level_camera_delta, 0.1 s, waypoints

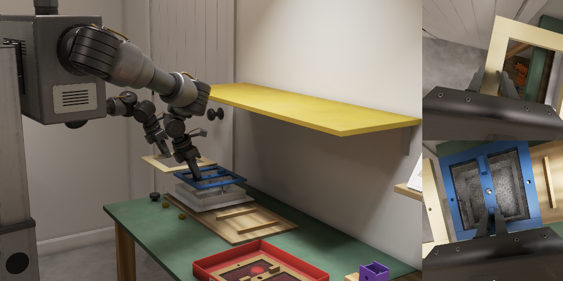R -54 574 1808, 36 91 21, 51 0 -86, 11. L -190 579 2112, 38 90 23, 51 1 -86, 36. Base. Camera 1456, 0 24 97, 100 0 0

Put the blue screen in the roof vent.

R501502500500499500489 L500499499500501500464 B501500500
